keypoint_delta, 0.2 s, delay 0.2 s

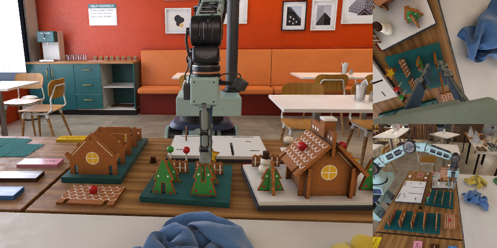R 45 257 757, 0 100 0, -16 0 -99, 25. Base. Camera 382, 0 24 97, 100 1 0

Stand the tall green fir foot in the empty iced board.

R498504499501501499501501499 B500500500
